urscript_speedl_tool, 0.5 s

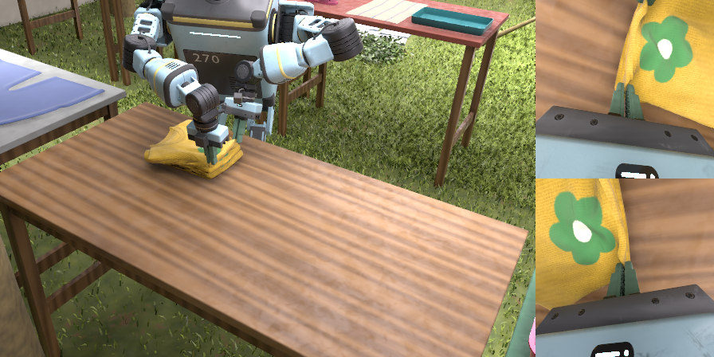R -143 814 1360, 8 99 15, 89 0 -46, 3. L -75 814 1491, -16 93 -33, -89 1 45, 5. Base. Camera 881, 1 54 84, 100 -3 0

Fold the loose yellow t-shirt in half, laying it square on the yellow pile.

speedl(in_tool([0.001, 0.014, -0.004, 0.01, -0.01, 0.00]), a=5) # right
rq_move(186) # right
speedl(in_tool([0.001, -0.014, -0.002, 0.00, 0.00, 0.00]), a=5) # left
rq_move(183) # left
set_base([0.000, 0.000, 0.000])
